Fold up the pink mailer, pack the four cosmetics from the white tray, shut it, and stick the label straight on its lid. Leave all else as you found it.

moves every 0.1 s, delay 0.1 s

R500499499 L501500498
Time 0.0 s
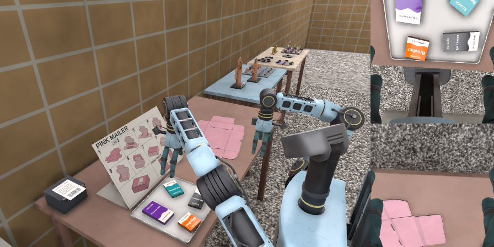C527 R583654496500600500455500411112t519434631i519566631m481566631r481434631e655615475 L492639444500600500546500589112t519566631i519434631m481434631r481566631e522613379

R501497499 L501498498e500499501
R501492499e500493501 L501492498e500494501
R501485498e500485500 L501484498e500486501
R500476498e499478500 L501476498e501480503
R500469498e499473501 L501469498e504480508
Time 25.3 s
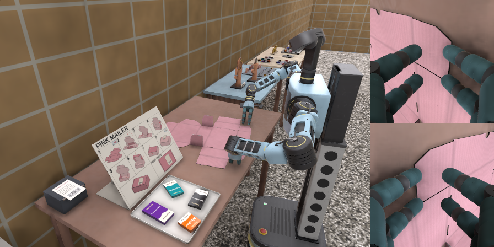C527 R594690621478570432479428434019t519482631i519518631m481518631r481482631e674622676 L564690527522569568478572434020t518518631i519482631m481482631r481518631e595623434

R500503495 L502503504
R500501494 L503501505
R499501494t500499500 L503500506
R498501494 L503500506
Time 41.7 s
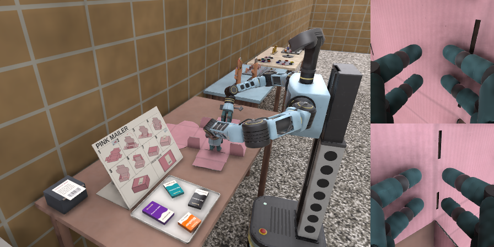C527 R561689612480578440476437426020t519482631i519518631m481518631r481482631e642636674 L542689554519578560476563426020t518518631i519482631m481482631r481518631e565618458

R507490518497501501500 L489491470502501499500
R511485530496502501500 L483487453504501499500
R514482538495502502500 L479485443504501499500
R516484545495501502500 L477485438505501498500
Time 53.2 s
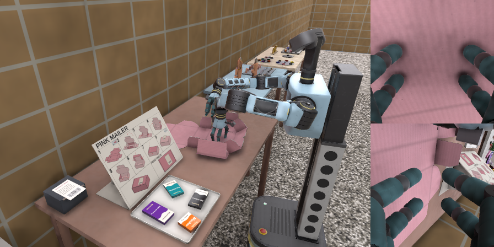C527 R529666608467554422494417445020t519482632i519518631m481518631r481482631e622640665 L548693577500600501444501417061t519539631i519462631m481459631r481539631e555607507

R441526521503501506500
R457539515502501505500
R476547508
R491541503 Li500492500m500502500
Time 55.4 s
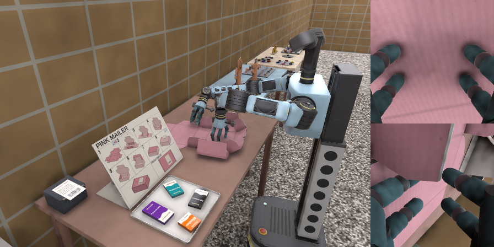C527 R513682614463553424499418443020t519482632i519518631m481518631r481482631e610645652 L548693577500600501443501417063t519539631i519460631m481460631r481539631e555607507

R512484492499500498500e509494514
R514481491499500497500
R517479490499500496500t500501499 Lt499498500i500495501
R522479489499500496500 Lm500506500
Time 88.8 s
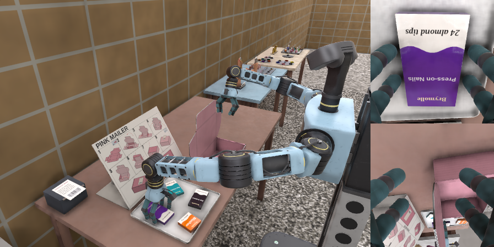C527 R554651578481592465581494442053t519465631i519535631m481534631r481465631e639622594 L473692438500600500444500417070t519543631i519457631m481457631r481543631e537615401

L501499500t500495500i500504500
Lt500495500i500505500m500505500r500495500
Lt500495500i500505500m500505500r500495500
Lt499500500i500505500m500501500r500495500
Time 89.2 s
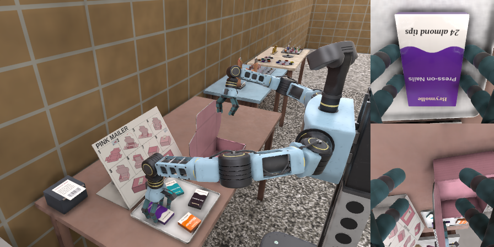C527 R554651578481592465581494442053t519465631i519535631m481534631r481465631e639622594 L473692438500600500444500417060t519537631i519461631m481462631r481538631e537615401

Lt500498500i500504500m500504500r500497500
Lt500494499i500509499m500510499r500492499
Lt500490498i500514498m500515498r500487498
Lt500490499m500515498r500486498
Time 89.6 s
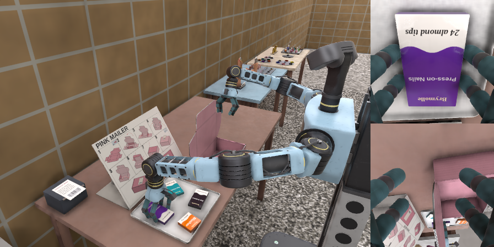C527 R554651578481592465581494442053t519465631i519535631m481534631r481465631e639622594 L473692438500600500444500417057t519536631i519463631m481463631r481537631e537615401

hold
Lt500492499
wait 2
L501492500
L501478500
L507461503500502500500
L517445507500506500500
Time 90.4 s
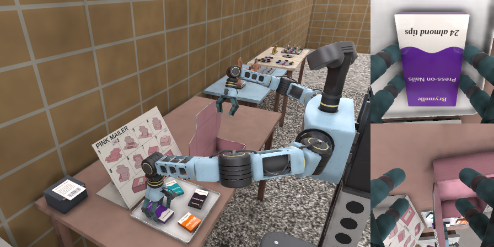C527 R554651578481592465581494442053t519465631i519535631m481534631r481465631e639622594 L472690438500600500444500417057t519536631i519463631m481463631r481537631e537614401

L533443515500513500500
L550451523500521500500
L563464530500527499500e515485477
L571475535499530499500e512488483
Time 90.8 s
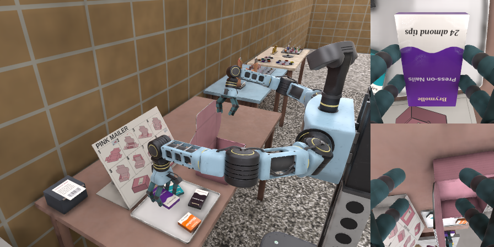C527 R554651577481592464581494442053t519465631i519535631m481534631r481465631e639622594 L483672443499600500431500427057t519536631i519463631m481463631r481537631e542607392

L573483540499532499500e507490492
L572488545500533499500e502491501
L567492552500534499500
L561494559500534499500
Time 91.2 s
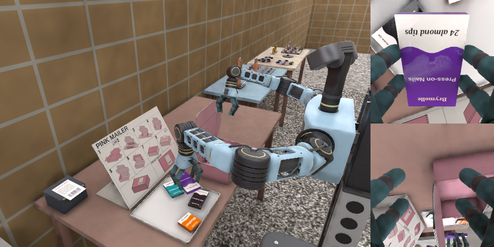C527 R554651577481592465581494442053t519465631i519535631m481534631r481465631e639622594 L506666456499600500410499456057t519536631i519463631m481463631r481537631e544604391

L555496565500534499500
L550499570500533498500
L546500573500533498500e484487562
L544501575501533499500e487489568
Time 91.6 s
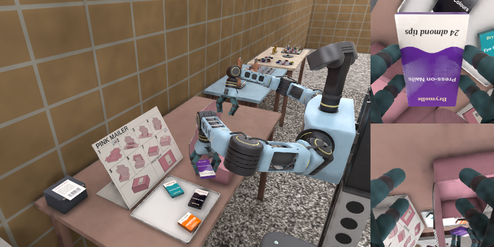C527 R554651578481592465581494442053t519465631i519535631m481534631r481465631e639622594 L523665477499600499400499491057t519536631i519463631m481463631r481537631e539599406

L542501576501533499500e492492571
L541501576501533499500
L538511571501531499500
L533527562501527499500
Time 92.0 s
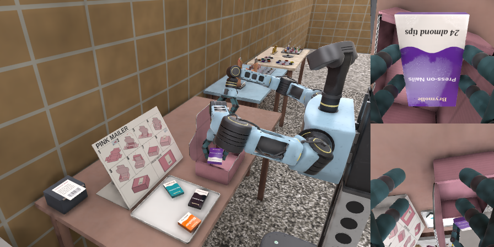C527 R554651578481592465581494442053t519465631i519535631m481534631r481465631e639622594 L536666501499600499404500528057t519536631i519463631m481463631r481537631e537597429

L525546545502519499500
L515561526502511500500
L507563511502505500500
L503554502
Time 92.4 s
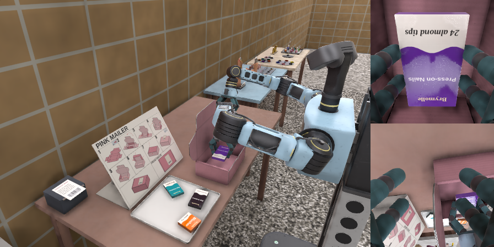C527 R555651578481592464581494442053t519465631i519535631m481534631r481465631e639622594 L543677515500600499411501546057t519536631i519463631m481463631r481537631e537603441

L502537500
L502521499
hold
hold
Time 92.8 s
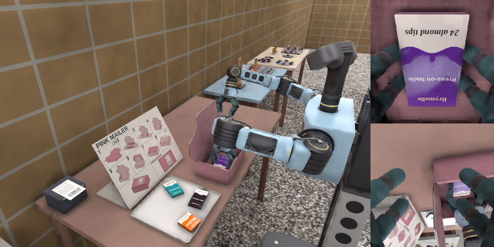C527 R554651578481592464581494442053t519465631i519535631m481534631r481465631e639622594 L544692516500600500412500548057t519536631i519463631m481463631r481537631e537611444

hold
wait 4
L500499498
hold
hold
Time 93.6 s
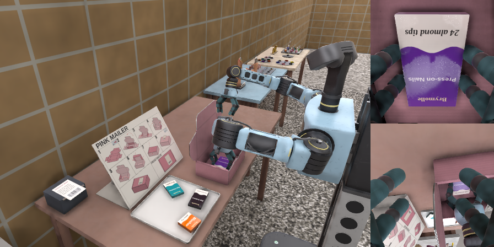C527 R555651578481591464581494442053t519465631i519535631m481534631r481465631e639622594 L544692516500600500412500547057t519536631i519463631m481463631r481537631e537611444

L500500499
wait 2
Lt500494500i500510499m500511499r500490499
Lt500498500i500503500m500504500r500497500
Lt500501500i500499500m500499500r500501500
Lt500503500i500497500m500497500r500503500
Lt500504500i500496500m500496500r500504500
hold
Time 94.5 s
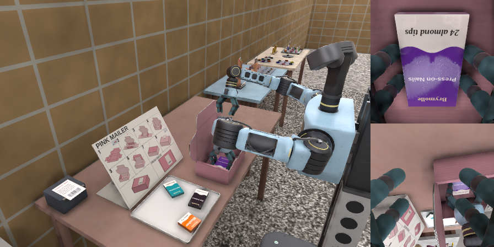C527 R555651578481591464581494442053t519465631i519535631m481534631r481465631e639622594 L544693516500600500412500547062t519539631i519461631m481461631r481539631e537611444

Li500498500
Lt500501500
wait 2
L500496499
L500482499
L500464498
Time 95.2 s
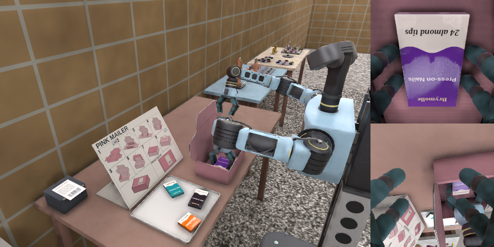C527 R554651578481591464581494442053t519465631i519535631m481534631r481465631e639622594 L544692516500600500412500547066t519541631i519459631m481459631r481541631e537610444

L500444497
L499433493e504468486
L490439476500499500500
L480454456499498500500
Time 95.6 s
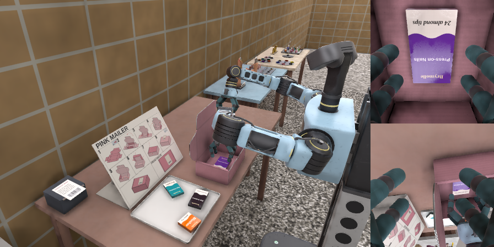C527 R555651578481591464581494442053t519465631i519535631m481534631r481465631e639622594 L543675515500600501412499547066t519541631i519459631m481459631r481541631e537601439

L471474438
L466488427499497499500
L464498423500497499500
L464504423499496499500
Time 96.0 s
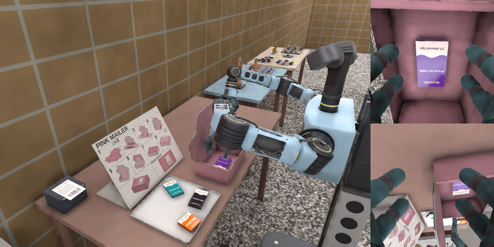C527 R554651578481591464581494442053t519465631i519535631m481534631r481465631e639622594 L534666496500600501411500545066t519541631i519459631m481459631r481541631e537599417

L464509423499497500500e512513434
L464514424499497500500e516515439
L464521426499497500500
L466528430499497500500
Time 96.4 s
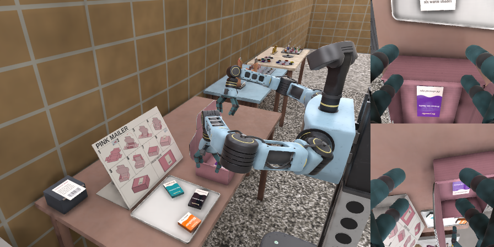C527 R554651578481591464581494442053t519465631i519535631m481534631r481465631e639622594 L523668475500600501409500542066t519541631i519459631m481459631r481541631e539603400

L472533442
L480534456
L489526473499499500500
hold
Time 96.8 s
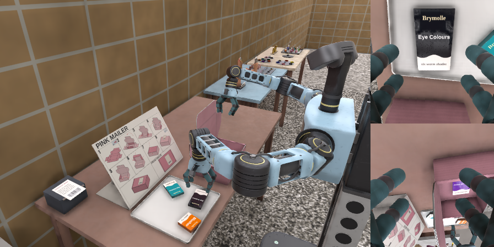C527 R554651577481592465581494442053t519465631i519535631m481534631r481465631e639622594 L512679454500600501408500540066t519541631i519459631m481459631r481541631e545611386

hold
hold
hold
hold
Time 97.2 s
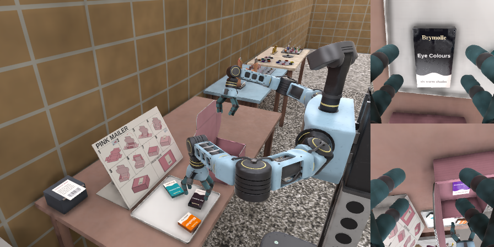C527 R554651578481592465581494442053t519465631i519535631m481534631r481465631e639622594 L511681452500600500408500539066t519541631i519459631m481459631r481541631e545611385

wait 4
L503511508t500499500i500501500m500501500r500499500
L505522514
L505530514500499501500
L504530509
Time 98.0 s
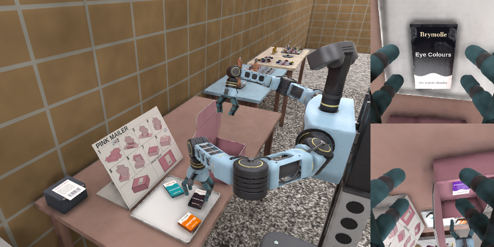C527 R554651578481592465581494442053t519465631i519535631m481534631r481465631e639622594 L512687456500600500408500539065t519540631i519459631m481459631r481541631e543612388

L502522504
L502512501500500500500
L501504500
hold
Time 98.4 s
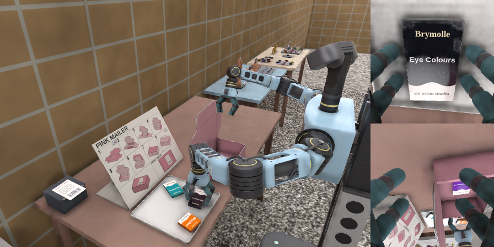C527 R554651578481592465581494442053t519465631i519535631m481534631r481465631e639622594 L513692457500600500408500539065t519540631i519459631m481459631r481541631e542613390

hold
Lt500495500i500505500m500505500r500495500
hold
Lt500495500i500505500m500505500r500495500
L501499499t500495500i500505500m500505500r500495500
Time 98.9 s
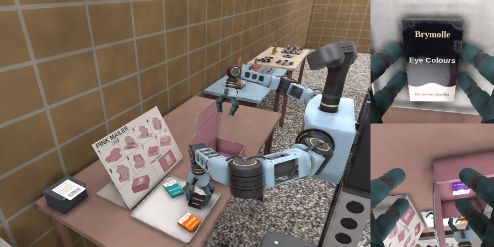C527 R554651578481592465581494442053t519465631i519535631m481534631r481465631e639622594 L513692457500600500408500539056t519536631i519463631m481463631r481537631e542613390

Lt500495500i500505500m500505500r500495500
Lt500500501i500505500m500505500r500495500
Lt500498500i500503500m500503500r500497500
Lt500494499i500508499m500508499r500492499
Lt500490498i500513498m500513498r500487498
Li500514497m500514497r500486497
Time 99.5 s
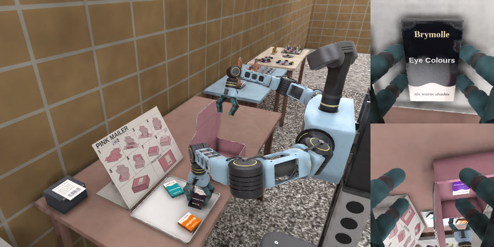C527 R554651578481592465581494442053t519465631i519535631m481534631r481465631e639622594 L513692457500600500408500539051t519533631i519466631m481466631r481533631e542613390

Li500514498
Lm500514498r500487498
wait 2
L501497500
L501486500e501492500
L502472501
L505454508
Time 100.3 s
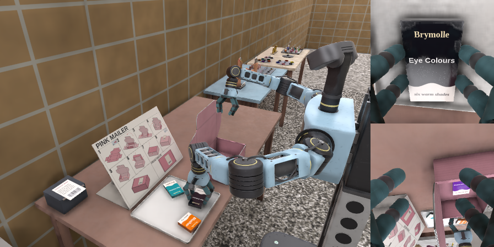C527 R554651578481592465581494442053t519465631i519535631m481534631r481465631e639622594 L513689457500600500408500539051t519533631i519466631m481466631r481533631e542612390

L511442518500501500500
L520444535500502500500
L529454550500503500500
L535468562500503500500e484478548
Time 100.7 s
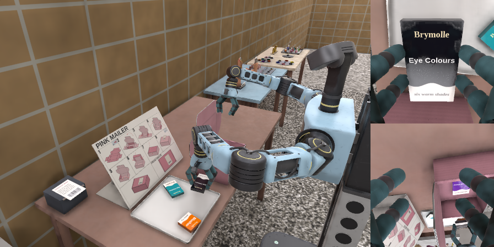C527 R554651577481592465581494442053t519465631i519535631m481534631r481465631e639622594 L517674464500600500408500540051t519533631i519466631m481466631r481533631e542608391

L538478567500503500500e484480557
L539486570500503500500e486483564
L539491572501504500500e490486568
L539496573501504500500e494491571
